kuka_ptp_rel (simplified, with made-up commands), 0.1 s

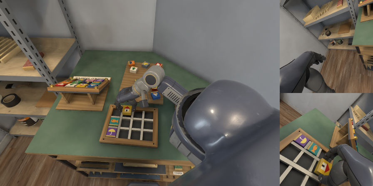R joints 90 46 -83 116 66 -79 -25, 394 -250 60, 0 0 -100, 75 66 0, 38, tips 16 19 124, 24 72 126, 7 72 125, -10 43 56, -22 42 51. L joints 88 63 -55 126 69 -99 20, 373 341 204, 0 0 -100, -100 0 0, 96, tips 15 12 123, 21 -106 124, 4 -106 125, -13 -107 122, -28 -104 102. Torso joints 582. Base. Head -43 49. Camera 89 -53 590, 48 -45 -75, -68 -73 0

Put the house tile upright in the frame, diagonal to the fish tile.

R: PTP_REL {A1 0.28, A2 -0.45, A3 -0.53, A4 -0.39, A5 -0.24, A6 0.26, A7 -0.43}
R: GRIP(22.7)
